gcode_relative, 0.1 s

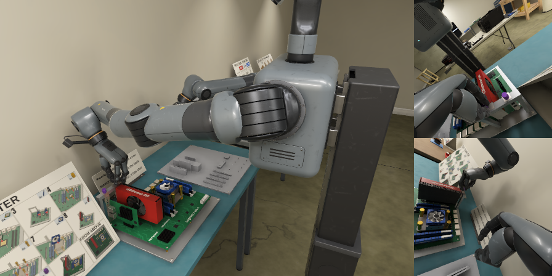R 534 -185 209, 0 0 -100, 74 67 0, 7, tips 16 30 124, 25 63 125, 6 44 74, -13 40 67. L 592 109 152, 0 0 -100, 100 4 0, 3, tips 17 -36 124, 24 -55 126, 6 -56 124, -14 -42 57. Base. Camera -33 741 702, 37 -83 -43, -91 -41 0

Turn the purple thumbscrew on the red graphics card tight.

T1 G91 G1 X0.0 Y0.0 Z0.0 A0.0 B0.0 C0.0 S7.5
T2 G91 G1 X0.0 Y0.0 Z0.0 A-0.1 B0.2 C0.5 S0.0
T2 M100 (thumb) -0.5 5.6 1.5
T2 M100 (index) 0.5 -3.6 1.0
T2 M100 (middle) 0.0 -2.5 1.0
